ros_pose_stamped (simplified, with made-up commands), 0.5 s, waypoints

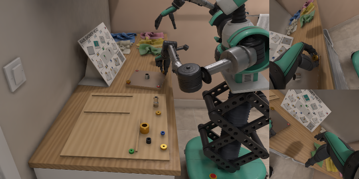R 399 -327 239, 0 0 -100, 100 0 0, 96, tips 15 -12 123, 21 106 124, 4 106 125, -13 107 122, -28 104 102. L 403 -88 36, -1 1 -100, -31 95 1, 23, tips 14 -30 124, 25 -68 126, 6 -69 125, -10 -41 58, -22 -40 53. Base. Camera 446 1185 625, 10 -87 -49, -100 -10 -3
right_pose: {position: {x: 0.3987, y: -0.3273, z: 0.2390}, orientation: {x: -0.707, y: -0.707, z: 0.000, w: 0.002}}
right_gripper: {position: 0.0960}
right_thumb: {thumb_x: 0.0150, thumb_y: -0.0120, thumb_z: 0.1231}
right_index: {index_x: 0.0211, index_y: 0.1057, index_z: 0.1242}
right_middle: {middle_x: 0.0040, middle_y: 0.1063, middle_z: 0.1253}
right_ring: {ring_x: -0.0125, ring_y: 0.1067, ring_z: 0.1216}
right_little: {little_x: -0.0281, little_y: 0.1044, little_z: 0.1022}
left_pose: {position: {x: 0.4032, y: -0.0876, z: 0.0360}, orientation: {x: 0.158, y: -0.987, z: -0.003, w: 0.002}}
left_gripper: {position: 0.0233}
left_thumb: {thumb_x: 0.0141, thumb_y: -0.0301, thumb_z: 0.1237}
left_index: {index_x: 0.0248, index_y: -0.0682, index_z: 0.1257}
left_middle: {middle_x: 0.0060, middle_y: -0.0685, middle_z: 0.1251}
left_ring: {ring_x: -0.0098, ring_y: -0.0411, ring_z: 0.0579}
left_little: {little_x: -0.0220, little_y: -0.0399, little_z: 0.0525}
base: {forward: 0.0000, left: 0.0000, turn_left: 0.000}

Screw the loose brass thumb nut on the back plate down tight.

right_pose: {position: {x: 0.3996, y: -0.3277, z: 0.2387}, orientation: {x: -0.707, y: -0.707, z: 0.000, w: 0.002}}
left_pose: {position: {x: 0.4040, y: -0.0900, z: 0.0362}, orientation: {x: 0.637, y: -0.771, z: 0.000, w: 0.002}}
left_gripper: {position: 0.0199}
left_thumb: {thumb_x: 0.0151, thumb_y: -0.0309, thumb_z: 0.1247}
left_index: {index_x: 0.0237, index_y: -0.0632, index_z: 0.1257}
left_middle: {middle_x: 0.0061, middle_y: -0.0636, middle_z: 0.1251}
left_ring: {ring_x: -0.0098, ring_y: -0.0401, ring_z: 0.0659}
left_little: {little_x: -0.0210, little_y: -0.0389, little_z: 0.0595}
base: {forward: 0.0002, left: -0.0001, turn_left: 0.000}
